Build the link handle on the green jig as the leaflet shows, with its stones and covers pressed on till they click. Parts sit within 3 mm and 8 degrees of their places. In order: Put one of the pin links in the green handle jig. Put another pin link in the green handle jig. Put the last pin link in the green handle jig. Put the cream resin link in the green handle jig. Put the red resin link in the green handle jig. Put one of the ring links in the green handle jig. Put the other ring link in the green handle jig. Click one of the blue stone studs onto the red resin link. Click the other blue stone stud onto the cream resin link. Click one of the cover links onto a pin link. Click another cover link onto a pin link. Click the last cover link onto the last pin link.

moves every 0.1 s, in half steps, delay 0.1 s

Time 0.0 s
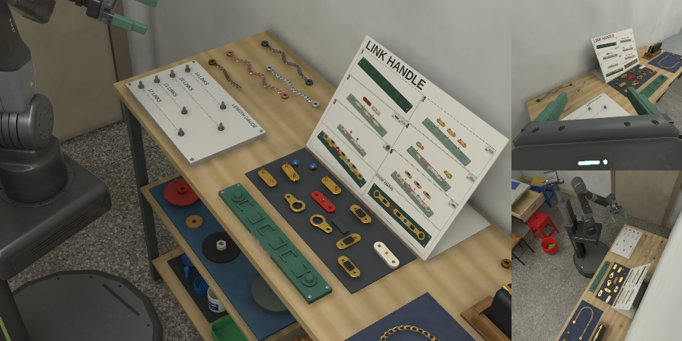C544 R441705588593535491492495400110e374624527

hold
B499496500
B496485500
B493471500
B490458500
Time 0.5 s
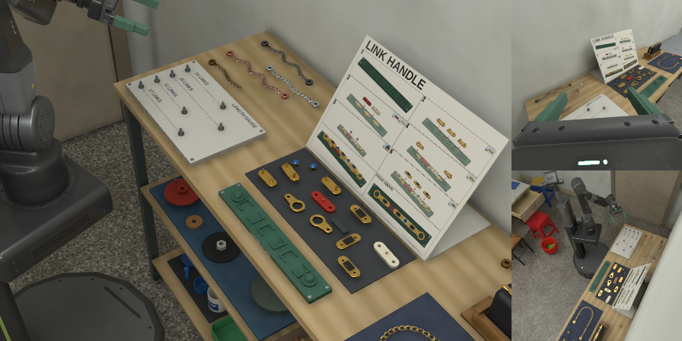C544 R443705585593535491492495400110e375624524

B488449500
B487445500
B486445501
B487448501
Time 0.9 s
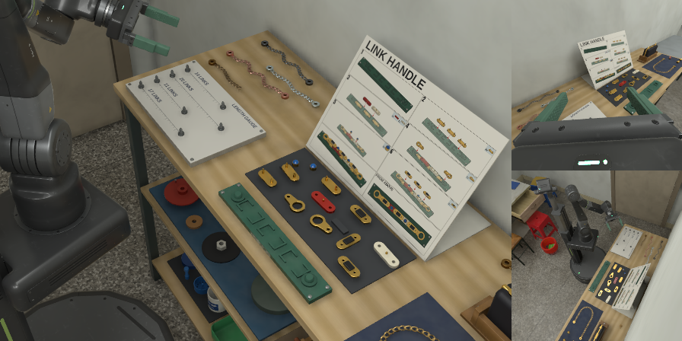C544 R457705565593535491492495400110e388624506

B489455500
B492466500
B495479500
hold
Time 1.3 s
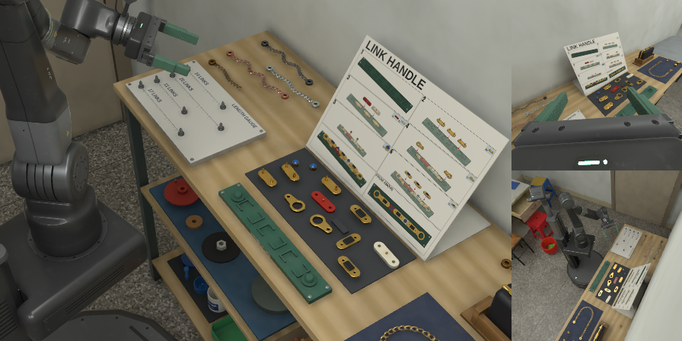C544 R467705549593535491492495400110e399624490

hold
R522510507502516506500 B500500500
R553522506506536511500
R583540506509554514500
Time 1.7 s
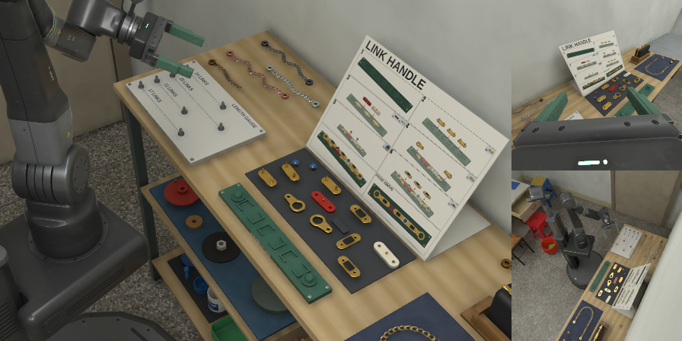C544 R471706549591538483484496401110e401624491

R598554505513564517500
R603568496513566517500
R597574486514562514500
R586572479513556512500
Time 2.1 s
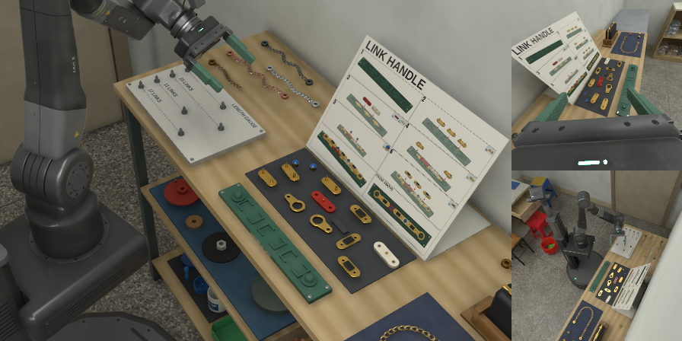C544 R492719549569551449441500419110e412628518

R573566478510546509500
R553552481508534505500
R532534484506522504500
R514516491503510503500
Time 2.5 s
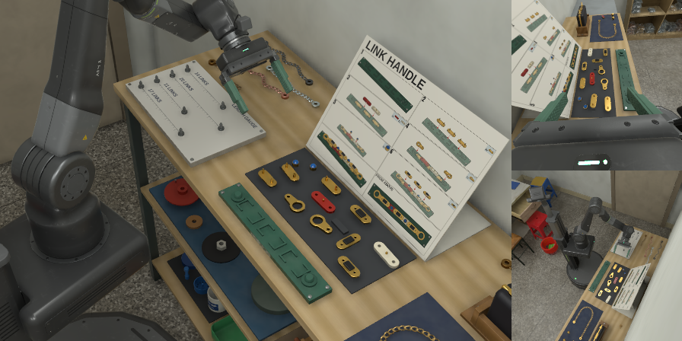C544 R506733545547559434419500442110e430637534

R503504497
hold
hold
hold
hold
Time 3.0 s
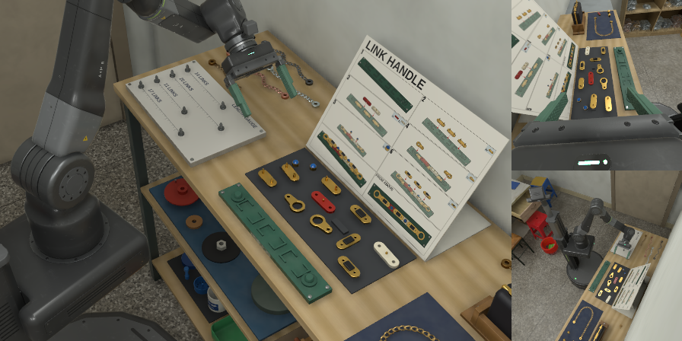C544 R508734545544560434417500444110e433638535

R497498499
R497498497
hold
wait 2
R508520493499504498460
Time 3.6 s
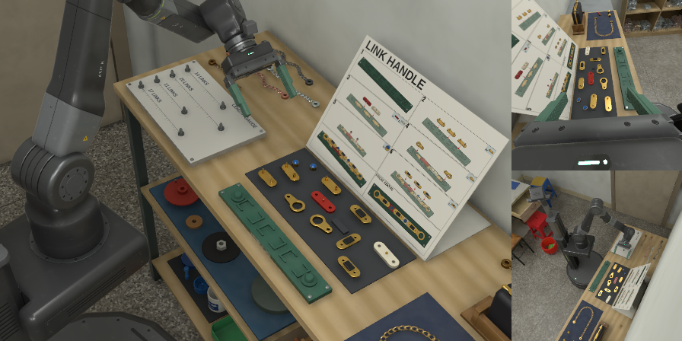C544 R507734545545560434417500444110e433638535

R520546484499506498460
R528570477500508500460
R533584473500510500500
R535592474500510500460
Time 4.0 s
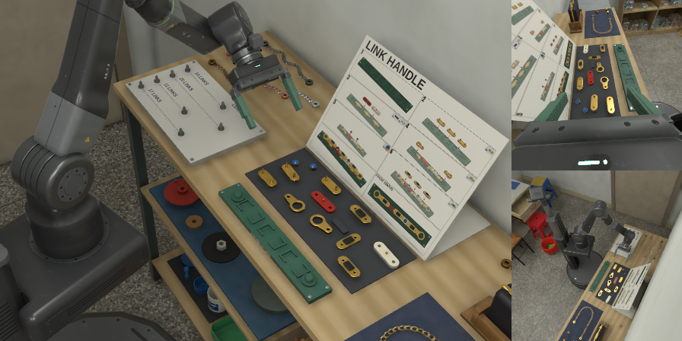C544 R511743542542560432415500448104e439643539

R532592476500508500460
R522578479502506499466
R514560486502504499500
R507540491
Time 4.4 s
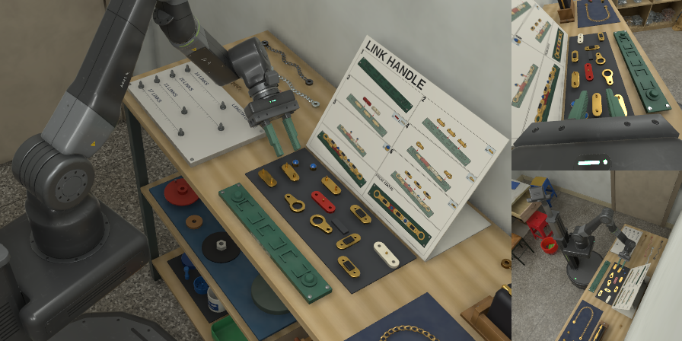C544 R518763537537560429412500453030e453654546

R503524497500502500500
hold
hold
R497498499
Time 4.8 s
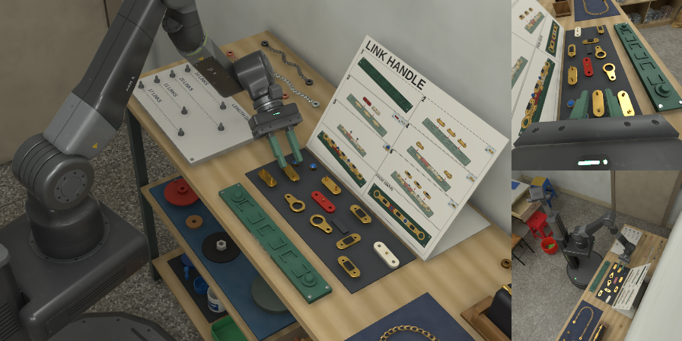C544 R520769536536560428411500455030e456659548

hold
R497502499
R497516499
R499528498500498500500
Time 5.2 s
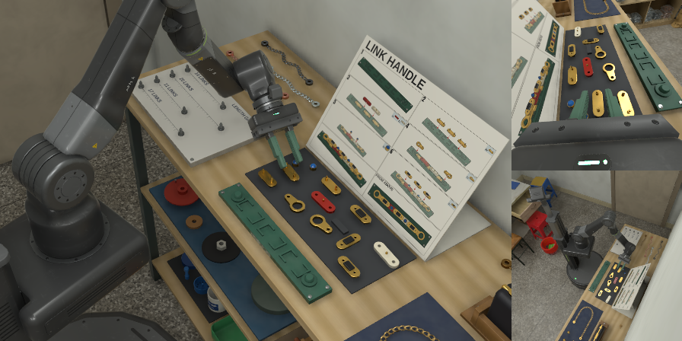C544 R519769536536560428411500455030e456659548

R499524498
R497514499
R497506499
hold
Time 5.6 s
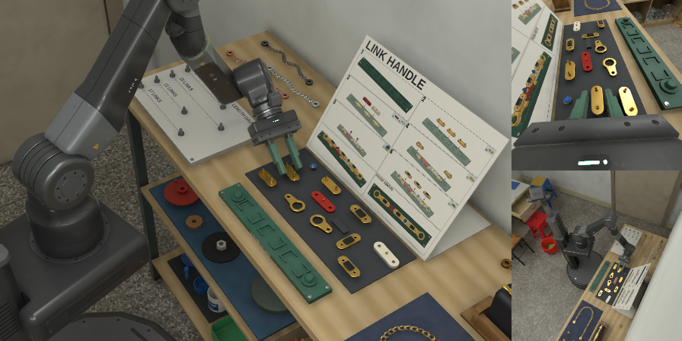C544 R519774536537560429411500454030e458662550

hold
R500498500500500500470
hold
R497500499
hold
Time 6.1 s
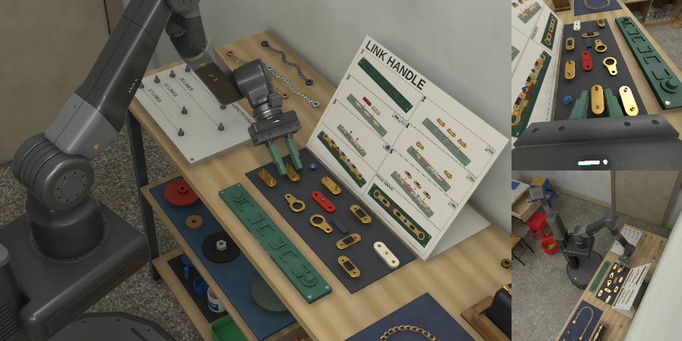C544 R520775536537560429411500454030e459662550

hold
hold
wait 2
R493478494
R486458484
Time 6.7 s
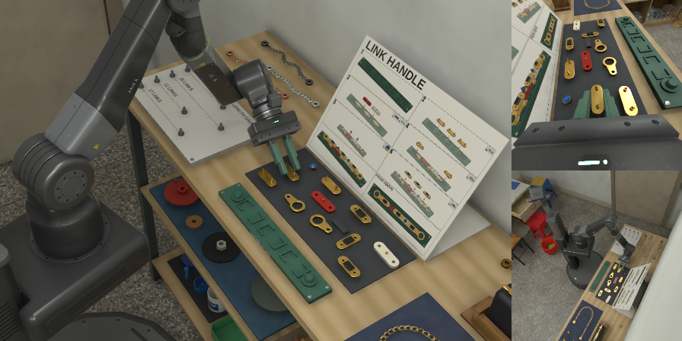C544 R519774536537560429411500454022e459662551

R468460459500496500500
R453474436500494500500
R445486426500494500500
R443496425500494500500
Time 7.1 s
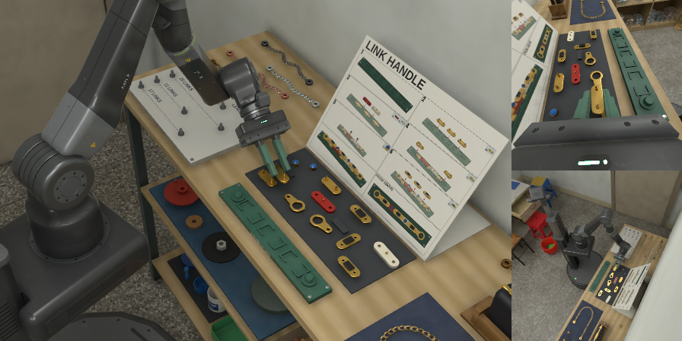C544 R512767525539560430413500451022e453653544

R441502426500494500500
R444504429500494500500
R455514442500496500500
R468522459500498500500
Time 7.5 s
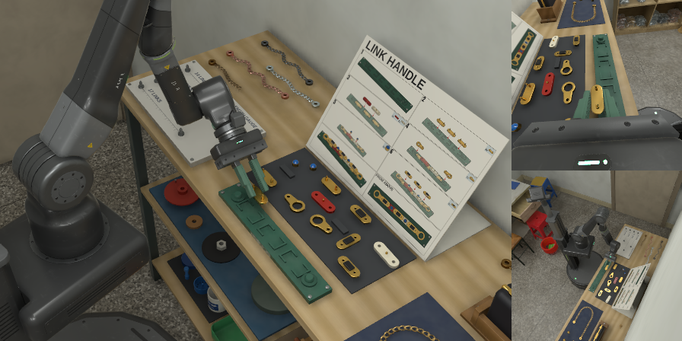C544 R500768510543560432415500447022e450647536

R482522479
R493516492
R497508499
hold
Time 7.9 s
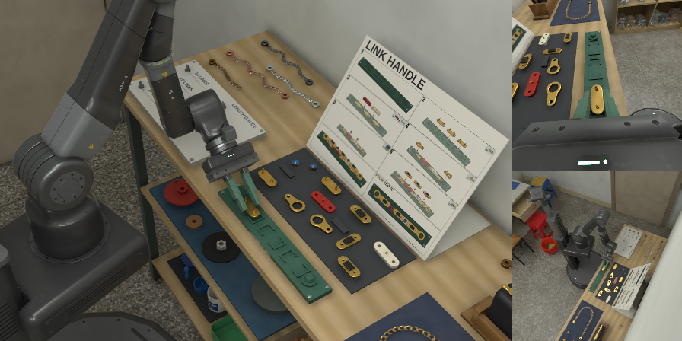C544 R497772505543560432415500447022e454649536

hold
R499500498
hold
hold
R499498498500498500500
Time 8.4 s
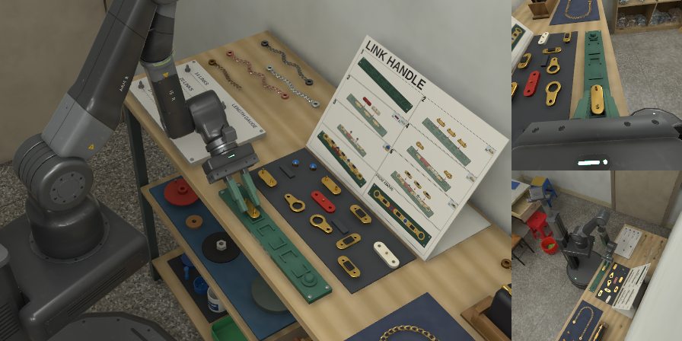C544 R497773505543560432415500447022e454649536

R499500498
R499504498
R498508501
R498510501
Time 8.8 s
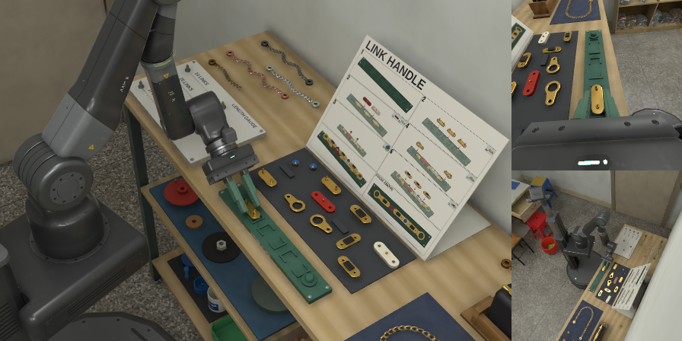C544 R497773505543560432416500446022e455650536

hold
hold
R499500498500500500510
R499500498500500500509
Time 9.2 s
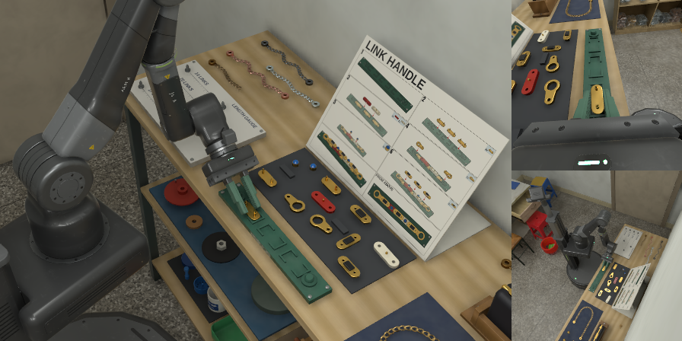C544 R497774505543560432416500446022e456651537

hold
hold
hold
hold
R500478504
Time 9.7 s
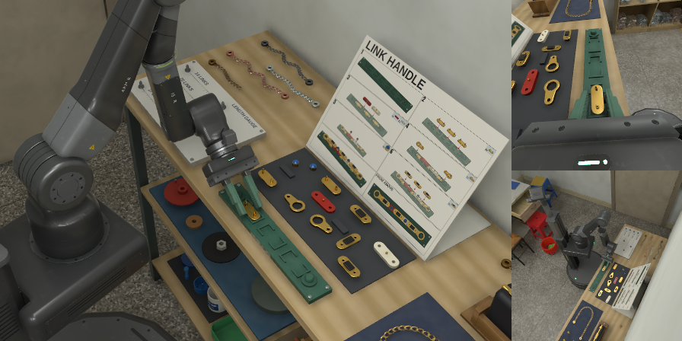C544 R497775505543560432416500446031e456651537

R502458512
R512460538502500499500
R524474566
R530486583501500502500
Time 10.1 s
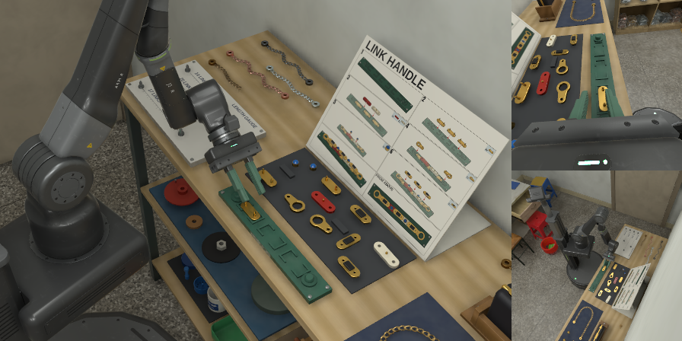C544 R499768511543560433416500446031e450646536

R530496583501500502500
R525504568
R519506551502500499500
R510508528
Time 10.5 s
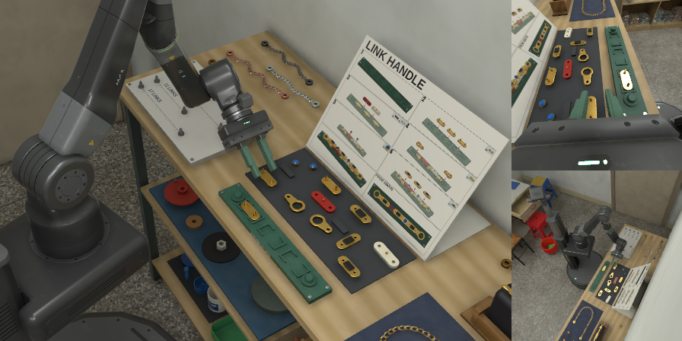C544 R505767528543561433416500446031e448649543

R504510511
R501508504
R500502500
hold
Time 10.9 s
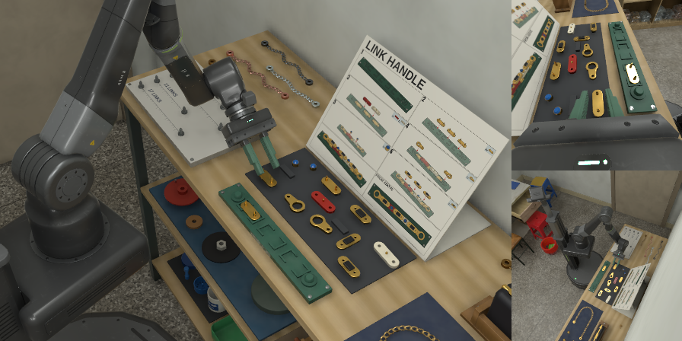C544 R507769531543561433416500446031e449652546

hold
R499514498
R499528498500502500500
R500526500
R497516499
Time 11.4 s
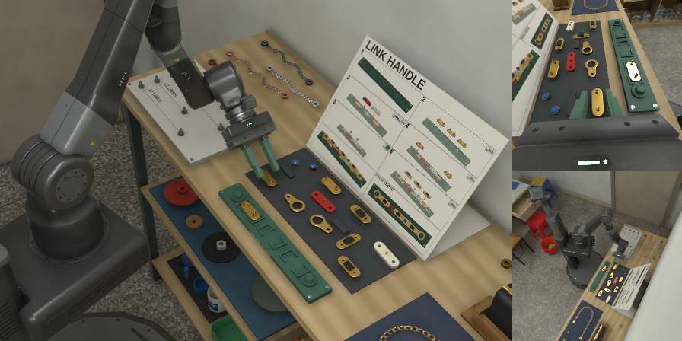C544 R507772531542561433416500446031e451654547

R497506499
hold
hold
R499498498500500500469
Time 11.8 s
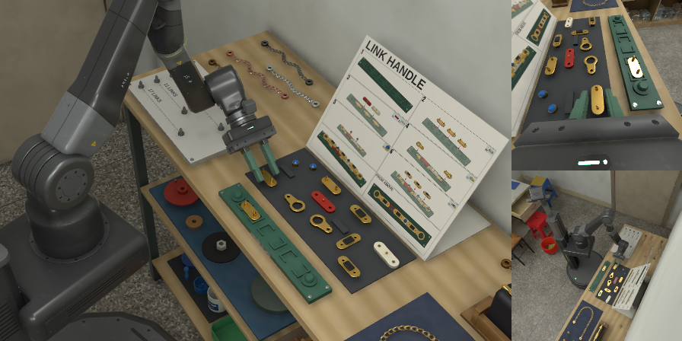C544 R507775531542561433415500447031e452656549

hold
hold
R497500499
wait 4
R499484485
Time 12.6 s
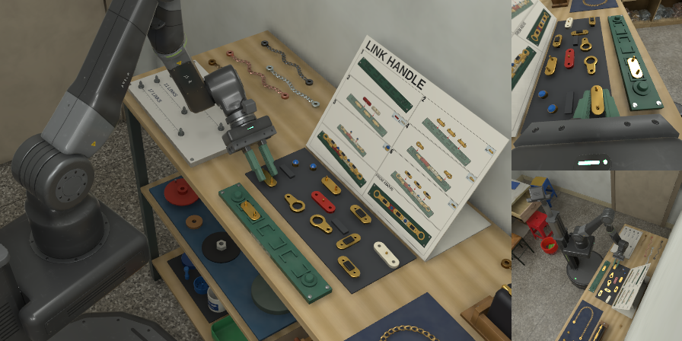C544 R507775531542561433415500447022e452656549

R500470466
R502474435
R502488412
R503496403
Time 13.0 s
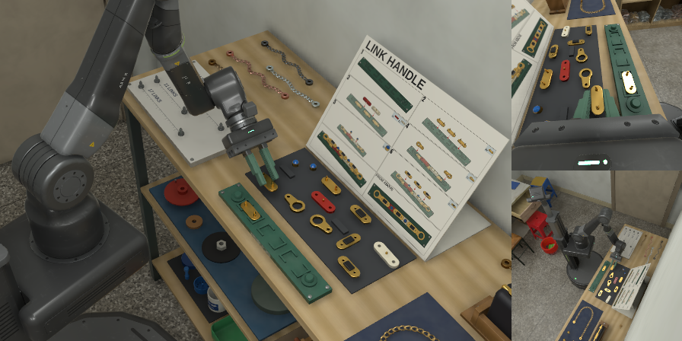C544 R507770521542561433415500447022e452651542

R502498401
R502498401
R501498404
R499502422
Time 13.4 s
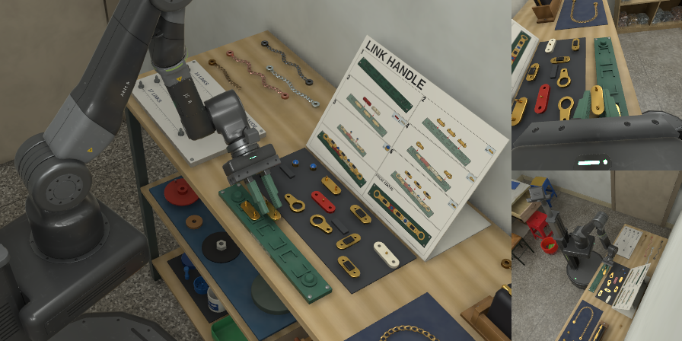C544 R508770499542561433415500447022e458648529

R499506441
R500508464
R498510484500498500500
R498506494
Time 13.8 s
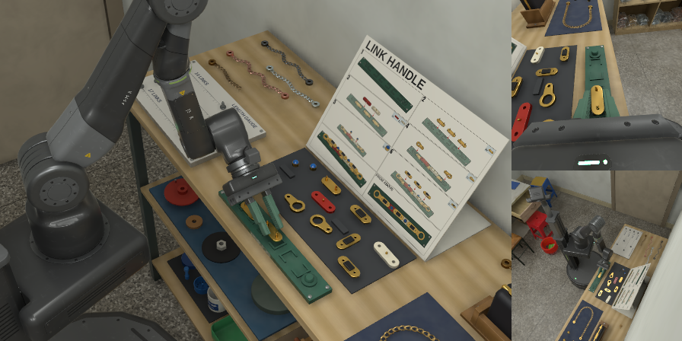C544 R509772488542561433416500446022e463648519

hold
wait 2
R498500501
hold
R498502501
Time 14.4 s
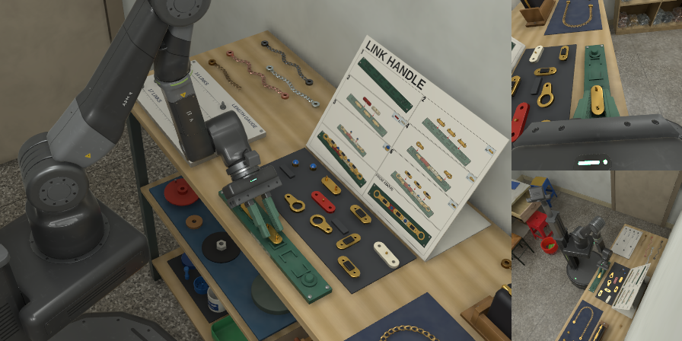C544 R508773487543561434416500446022e464648518

R498506501
R498510501
hold
R498502501
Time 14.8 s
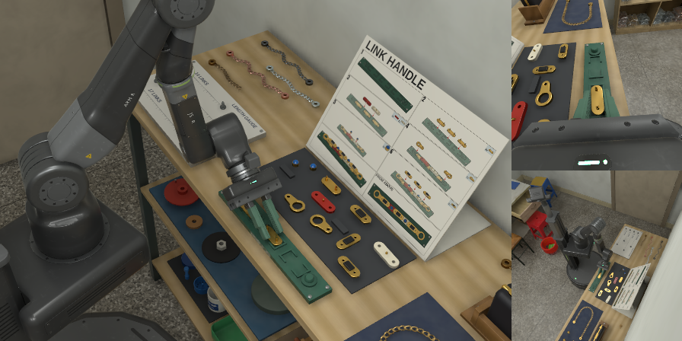C544 R508774487543561433416500446022e466650518

hold
hold
R498498501
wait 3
R497500499500500500510
R497500499500500500509
hold
hold
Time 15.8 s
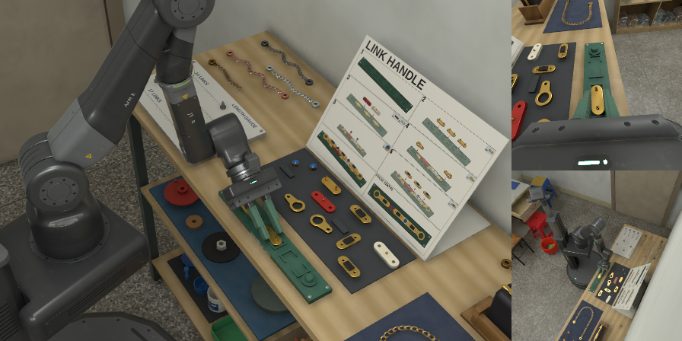C544 R508774488543561434416500446022e466650519

R500498500
hold
hold
hold
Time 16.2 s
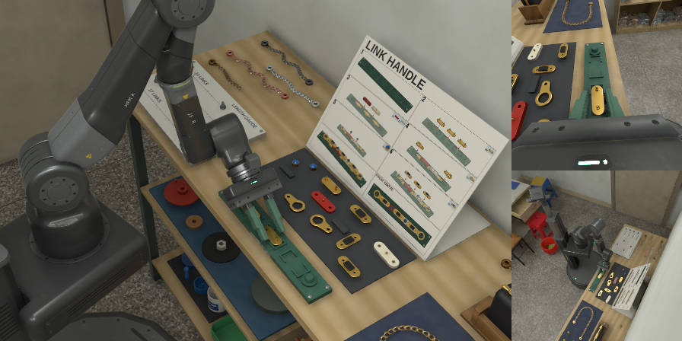C544 R509774488542562434416500446031e466650518

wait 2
R502478506
R510460516
R530462536499500498500
R550474556497500497500
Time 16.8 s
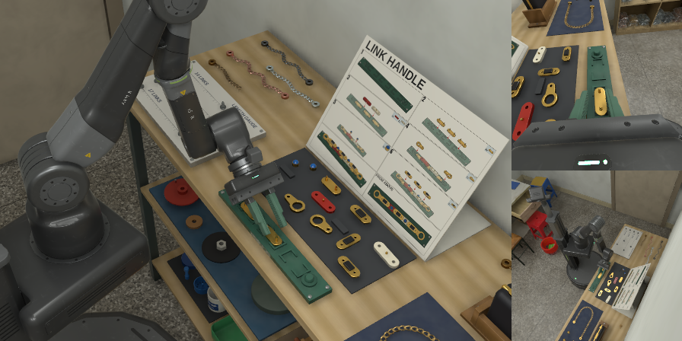C544 R510770489542562434416500446031e462647519

R561486567
R562494571497500499500
R562498571
R562500571497500499500
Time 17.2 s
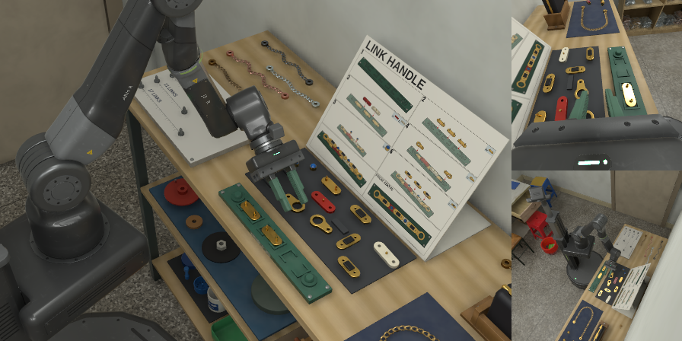C544 R522767503543560432416500446031e461650527

R562498569
R559498568499500496500
R550502556
R537506542
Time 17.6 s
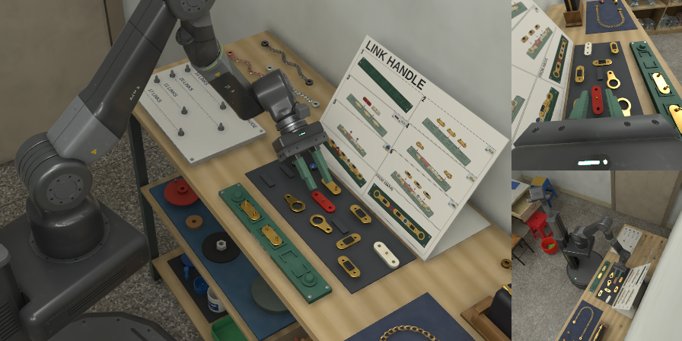C544 R536767519543559431416500447031e465657536

R522508524
R509510512497498499500
hold
R500500500500500500500
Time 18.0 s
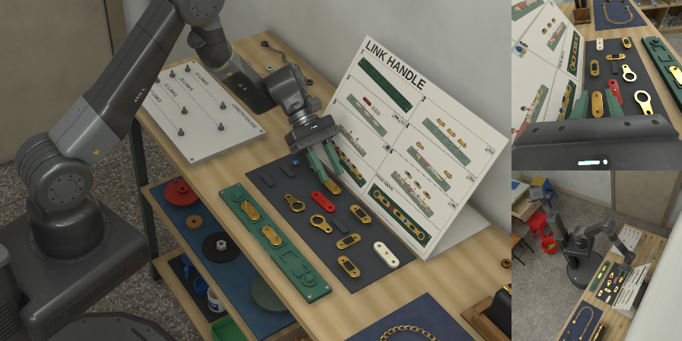C544 R542769525544558431416500446031e468662540

hold
hold
R497516499
R497530499
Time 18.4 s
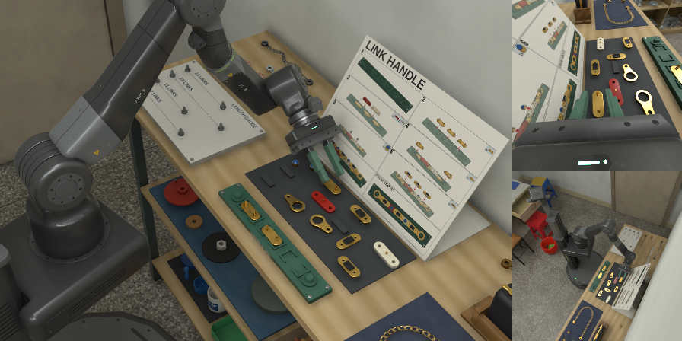C544 R542769525544558431416500446031e468663540

R498526501
R498514501
hold
R497500499
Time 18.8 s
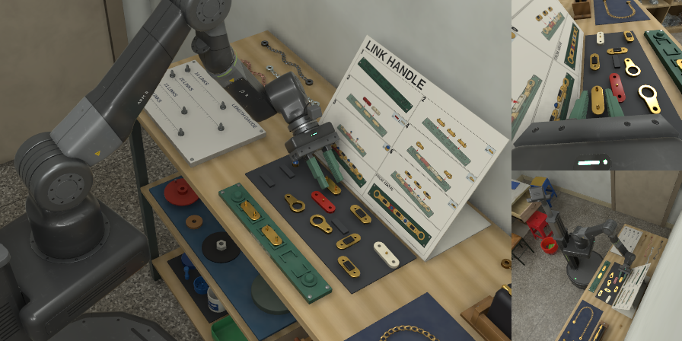C544 R542774525544557431416500446031e471666541

R497498499500500500469
hold
hold
hold
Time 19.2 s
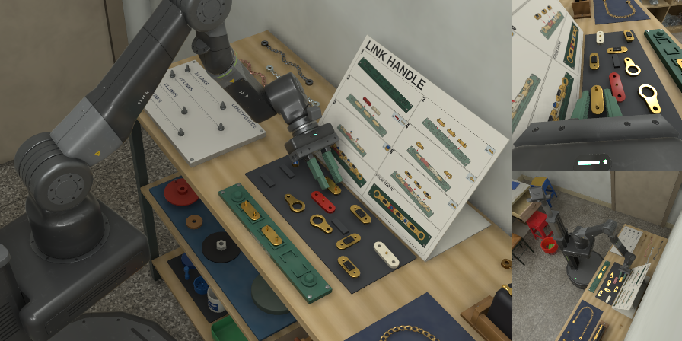C544 R542775525544558431416500446022e471666541

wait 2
R492482484
R482470464
R471476434
R461488412
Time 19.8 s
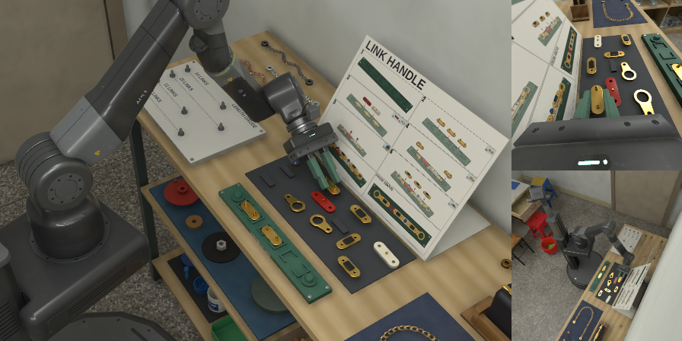C544 R541772521544558431416500446022e469663538

R458494403
R457498401
R457500401
R455498401
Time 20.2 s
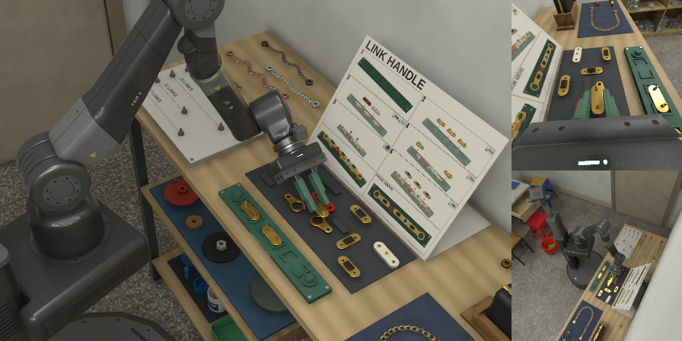C544 R532770501544558431416500446022e469655526

R455498401
R459500404
R464502419
R471504438
